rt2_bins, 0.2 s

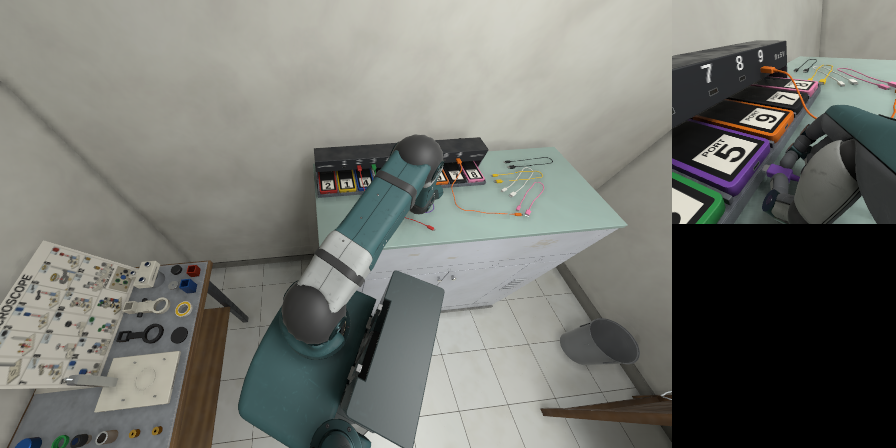R -74 -684 16, 36 -59 -72, -82 -57 6, 1, tips 18 35 107, 18 58 108, 7 45 63. Base. Head -66 55. Camera -31 107 784, 23 -52 -82, -91 -41 0

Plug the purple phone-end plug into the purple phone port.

0 130 125 128 128 128 128 255 128 128 128 128 128 128 128 128 128 128 128 128 128 128
